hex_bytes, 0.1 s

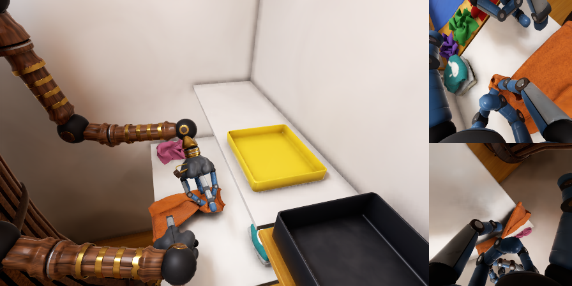R -116 761 458, -17 74 65, -25 -67 70, 44, tips 0 -9 176, 140 0 161, 0 55 179, 25 0 114. L -15 714 593, 28 80 -53, -94 10 -34, 0, tips 0 6 176, 139 0 161, 0 -14 180, 26 0 113. Camera 1615, 2 59 81, 100 -3 0

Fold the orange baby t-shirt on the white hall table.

800800800800800800C5A8008008008008008008008008008008008007F27E97F081183180EFFF800800800800800800800800800800800800
